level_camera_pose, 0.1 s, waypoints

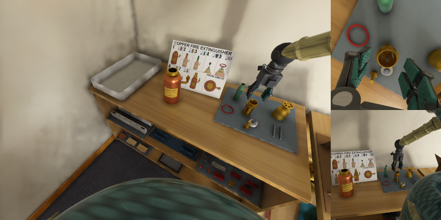R 487 502 554, -1 100 0, 98 1 -20, 65. Camera 656, 0 74 67, 100 0 0
R622625389499600500598501480065

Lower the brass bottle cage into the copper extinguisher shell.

R623627389500600500598500481065
